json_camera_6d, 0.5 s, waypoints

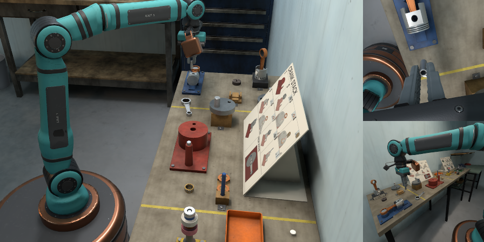R 43 -257 1633, 1 84 54, 99 8 -14, 11. Camera 853, -1 -83 -55
{"arm": {"position": [0.043, -0.257, 1.633], "rotation": [0.161, -0.535, 0.829, 0.987, 0.079, -0.140], "gripper": 0.011}}

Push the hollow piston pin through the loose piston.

{"arm": {"position": [0.053, -0.268, 1.709], "rotation": [0.139, -0.543, 0.828, 0.990, 0.069, -0.121], "gripper": 0.000}}
